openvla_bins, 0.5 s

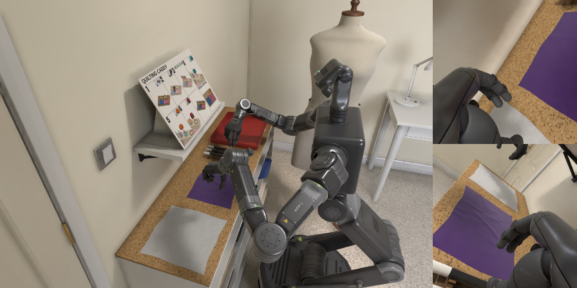R 94 -2 1546, -12 95 27, -43 20 -88, 41, tips 15 18 124, 24 72 126, 6 76 125, -10 40 66, -21 39 60. L -4 163 1179, -6 83 55, 68 44 -59, 48, tips 15 -16 124, 24 -78 126, 6 -78 125, -10 -40 66, -22 -39 59. Base. Camera 961, -3 -84 -55

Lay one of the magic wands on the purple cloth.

118 111 174 117 111 123 67 128 131 127 128 126 128 128 124 128 128 128 128 128 128 128 132 159 122 128 179 176 115 128 126 128 128 128 128 128 130 128 128 128 128 128 128 128 128 128 128
